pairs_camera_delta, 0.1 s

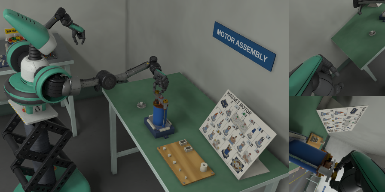R 77 -28 1766, -38 73 -56, 92 25 -30, 11, tips 15 27 125, 16 63 125, 7 45 63, -10 43 56, -22 41 51. L -430 -354 2041, -4 84 54, -97 10 -24, 8, tips 15 -31 124, 15 -63 126, 7 -44 74, -10 -40 66, -22 -39 59. Base. Camera 1161, 3 -84 -54

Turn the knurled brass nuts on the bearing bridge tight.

R: position x=-1 y=+0 z=+0 rotation rx=+0.0 ry=+0.3 rz=+0.3 grip=+2 thumb thumb_x=+0 thumb_y=-1 thumb_z=+0 index index_x=-1 index_y=+3 index_z=+0 ring ring_x=+0 ring_y=+0 ring_z=+0 little little_x=+0 little_y=+0 little_z=+0 | L: position x=+0 y=+0 z=+0 grip=-1 thumb thumb_x=+0 thumb_y=+0 thumb_z=+0 index index_x=+0 index_y=+1 index_z=-1 middle middle_x=+0 middle_y=+0 middle_z=+0 ring ring_x=+0 ring_y=+0 ring_z=+0 little little_x=+0 little_y=+0 little_z=-1 | base forward=+0 left=+0 turn_left=+0.0
